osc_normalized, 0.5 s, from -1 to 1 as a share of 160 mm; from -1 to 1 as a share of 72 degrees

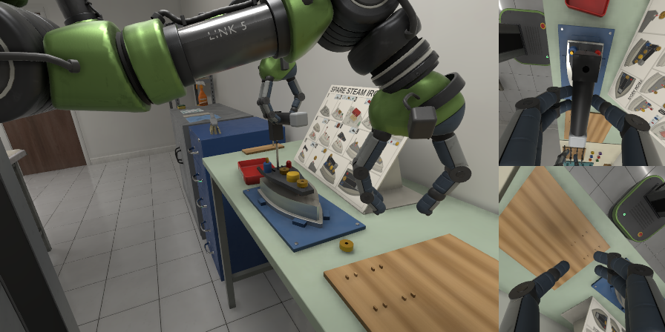R 507 -342 174, 0 0 -100, -76 65 0, 35, tips 0 -27 146, 12 25 146, -12 26 146. L 531 16 228, -2 -19 -98, 100 -2 -2, 23, tips 0 20 145, 12 -20 146, -12 -20 146. Base. Camera 235 -558 344, 31 89 -35, 93 -35 -8

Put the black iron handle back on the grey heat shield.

[0.000, 0.000, 0.000, 0.000, 0.000, 0.000, 0.43, 0.000, 0.000, 0.000, 0.000, 0.000, 0.000, 0.000, 0.000, 0.000, 0.000, -0.043, -0.056, 0.102, -0.004, 0.001, 0.88, 0.000, 0.000, 0.000, 0.000, 0.000, 0.000, 0.000, 0.000, 0.000, 0.000, 0.000, 0.000]
